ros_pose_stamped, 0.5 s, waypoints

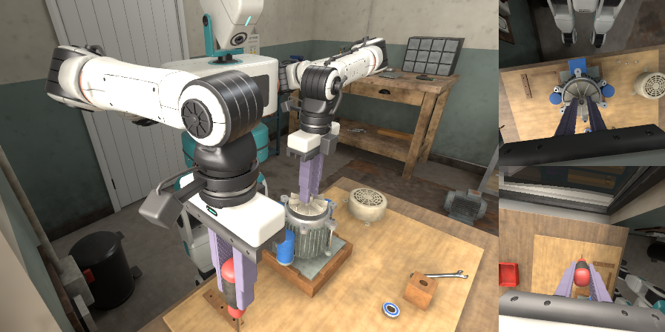R 584 -299 259, 0 0 -100, -98 -18 0, 29. L 437 -4 214, 0 0 -100, -18 98 0, 23. Base. Camera 808 -420 597, -73 49 -49, 57 82 -2
right_pose: {position: {x: 0.5843, y: -0.2989, z: 0.2594}, orientation: {x: -0.767, y: 0.641, z: 0.002, w: 0.000}}
right_gripper: {position: 0.0286}
left_pose: {position: {x: 0.4368, y: -0.0039, z: 0.2141}, orientation: {x: 0.091, y: -0.996, z: -0.001, w: 0.001}}
left_gripper: {position: 0.0226}
base: {forward: 0.0000, left: 0.0000, turn_left: 0.000}

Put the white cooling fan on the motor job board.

right_pose: {position: {x: 0.5831, y: -0.2986, z: 0.2612}, orientation: {x: -0.770, y: 0.638, z: 0.000, w: 0.001}}
right_gripper: {position: 0.0003}
left_pose: {position: {x: 0.4367, y: -0.0039, z: 0.2301}, orientation: {x: 0.089, y: -0.996, z: 0.002, w: 0.001}}
left_gripper: {position: 0.0004}
base: {forward: 0.0003, left: 0.0000, turn_left: 0.000}
